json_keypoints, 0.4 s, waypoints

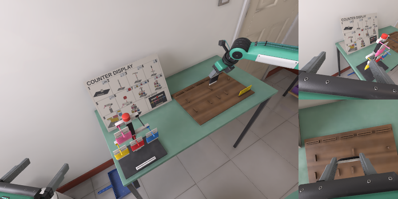R 690 -404 937, 42 3 -91, 8 -100 0, 55. L 479 409 1100, 79 -46 -40, -53 -84 -9, 110. Base. Camera 196 164 1515, 64 -21 -74, -42 -90 -11
{"right": {"points": [639.1, -407.4, 1045.8, 686.8, -366.2, 936.9, 692.9, -441.1, 937.2]}, "left": {"points": [384.0, 463.5, 1148.7, 444.4, 353.9, 1094.1, 513.8, 463.2, 1106.4]}, "base": [0.0, 0.0, 0.000]}

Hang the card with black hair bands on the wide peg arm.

{"right": {"points": [570.9, -269.4, 1072.4, 618.3, -231.6, 963.6, 624.4, -298.7, 963.8]}, "left": {"points": [384.5, 463.8, 1149.1, 444.8, 354.3, 1094.4, 514.2, 463.5, 1106.6]}, "base": [-0.2, 0.0, 0.000]}
